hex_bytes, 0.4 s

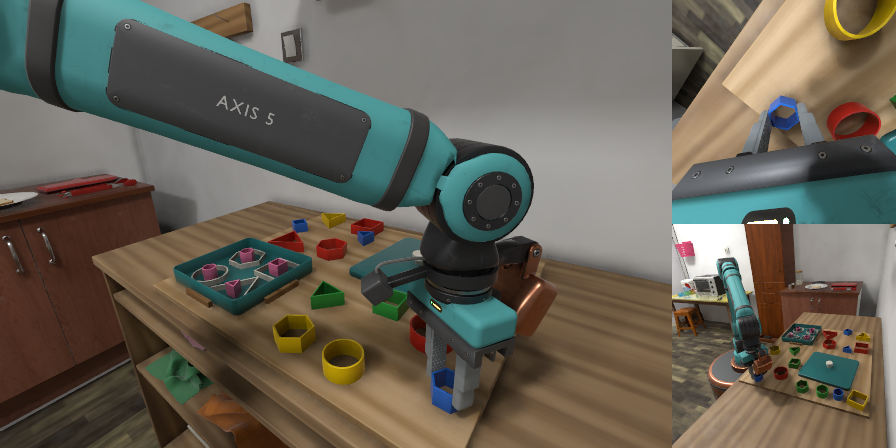R 114 300 290, 0 100 0, -34 0 94, 36. Base. Camera 340, -2 34 94, 100 5 0

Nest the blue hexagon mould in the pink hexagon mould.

904AC560C800800800B45800800800
